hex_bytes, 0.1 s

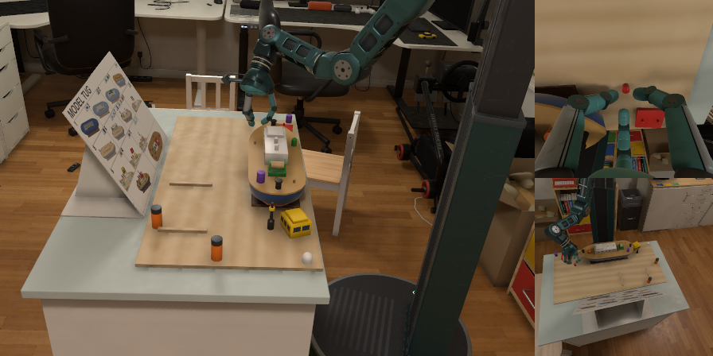R 2 644 1439, 0 100 0, 53 0 85, 30, tips 0 -18 153, 22 13 152, -22 13 152. Base. Camera 716, 3 51 86, 100 -6 0

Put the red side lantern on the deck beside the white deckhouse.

800800828800800800CCC800800800800800800800800800800800800
